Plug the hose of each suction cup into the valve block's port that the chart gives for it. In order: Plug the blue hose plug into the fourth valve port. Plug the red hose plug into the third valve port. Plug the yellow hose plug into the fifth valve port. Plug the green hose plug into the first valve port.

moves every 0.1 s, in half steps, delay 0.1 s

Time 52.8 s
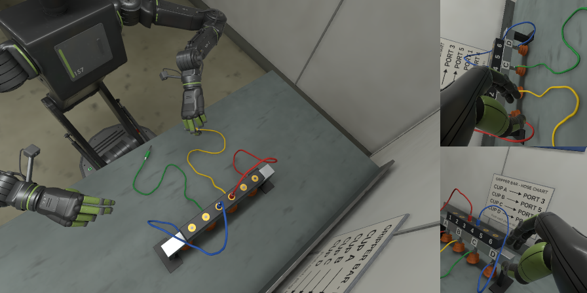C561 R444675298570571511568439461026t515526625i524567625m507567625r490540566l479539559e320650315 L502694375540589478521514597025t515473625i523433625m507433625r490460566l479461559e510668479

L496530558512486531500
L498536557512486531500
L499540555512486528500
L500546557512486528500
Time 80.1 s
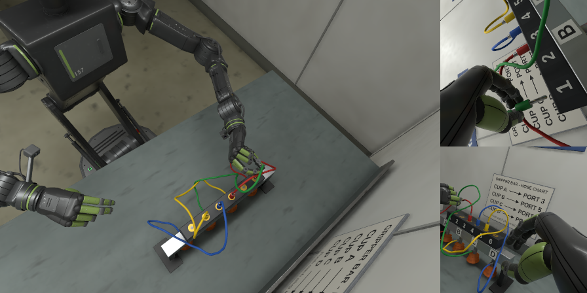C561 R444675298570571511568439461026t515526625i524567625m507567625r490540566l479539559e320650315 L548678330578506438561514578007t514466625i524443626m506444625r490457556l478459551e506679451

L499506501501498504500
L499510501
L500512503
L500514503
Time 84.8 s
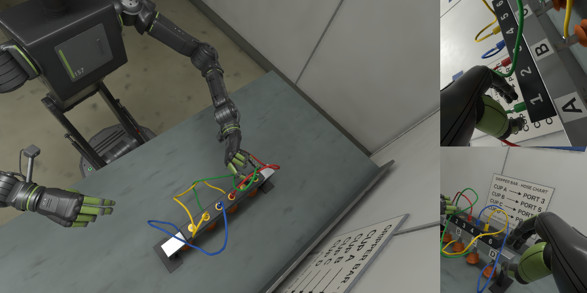C561 R444675297570571512568439461026t515526625i524567625m507567625r490540566l479539559e320650315 L545688333578509439560514579048t513485625i517423626m505420625r490458559l478459554e503689456

L461474568m501499500r500500504l500500503
L470464582i504498500r500500502l500500502
L489456588r500500502
L505452586r500500502
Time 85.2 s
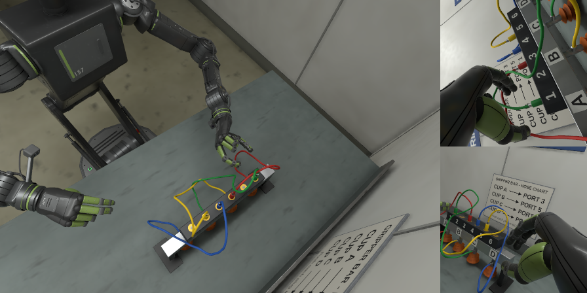C561 R444675298570571512568439461026t515526625i524567625m507567625r490540566l479539559e320650315 L537682349578508439560514579060t515491625i523415625m506415625r490459564l478460558e503690473

L518452573r500500502l500500501
L523458559r500501501
L522468544
L517476531l501501501
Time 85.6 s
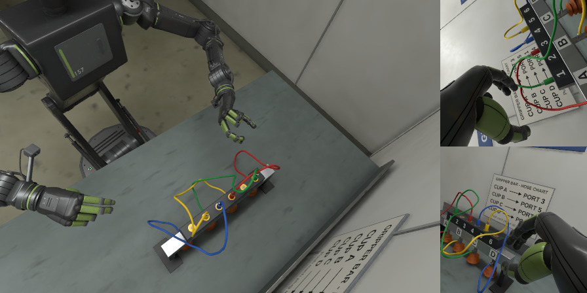C561 R444675298570571511568439461026t515526625i524567625m507567625r490540566l479539559e320650315 L540674362578508439560514579060t515491625i523415626m506415625r490459566l478460559e505681484

L509486517
hold
hold
hold
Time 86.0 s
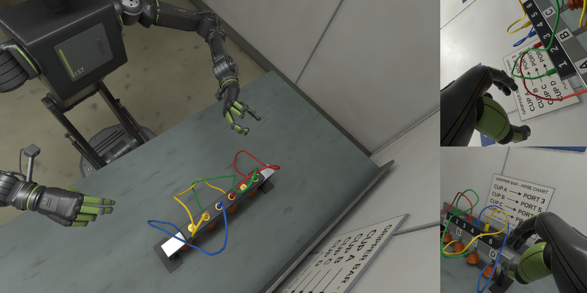C561 R444675298570571511568439461026t515526625i524567625m507567625r490540566l479539559e320650315 L542671366578508439560514579060t515491625i523415626m506415625r490460566l479461560e505677488

hold
hold
L499500501
L497500500
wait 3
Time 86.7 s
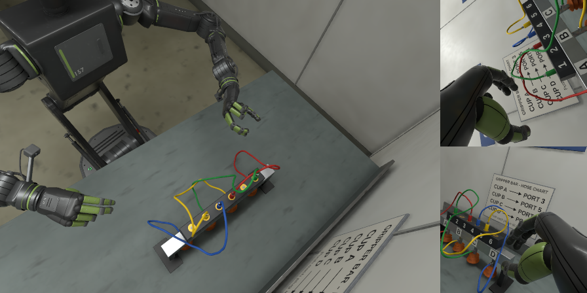C561 R444675298570571511568439461026t515526625i524567625m507567625r490540566l479539559e320650315 L542671366578509439560514579060t515491625i523415626m506415625r490460566l479461560e505677487

hold
hold
hold
hold
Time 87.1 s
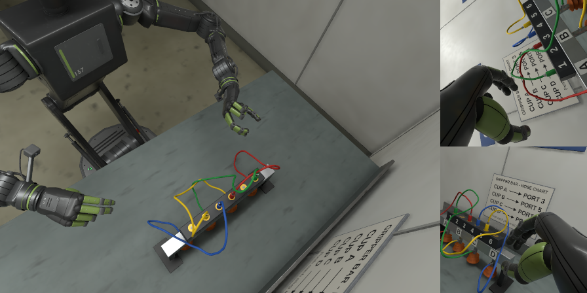C561 R444675298570571511568439461026t515526625i524567625m507567625r490540566l479539559e320650315 L542671366578508439560514579060t515491625i523415626m506415625r490460566l479461560e505677487

hold
hold
hold
hold
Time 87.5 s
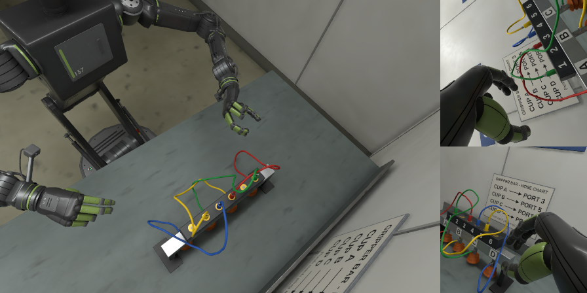C561 R444675298570571511568439461026t515526625i524567625m507567625r490540566l479539559e320650315 L542671366578508439560514579060t515491625i523415626m506415625r490460566l479461560e505677487

done
